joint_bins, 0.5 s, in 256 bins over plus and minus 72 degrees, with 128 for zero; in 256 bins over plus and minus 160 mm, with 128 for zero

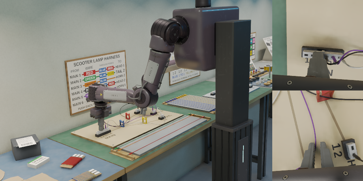R joints 47 8 -48 42 -66 -35 7, 555 -43 813, 1 26 -97, 100 -4 1, 11. L joints 11 11 16 79 -72 -81 62, 481 319 831, 10 1 -100, 13 -99 0, 0. Torso joints 838. Base. Camera -939 1242 1442, 75 -62 -24, -65 -76 -5

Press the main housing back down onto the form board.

129 127 128 125 128 128 127 25 128 131 124 125 133 132 127 0 127 128 128 128
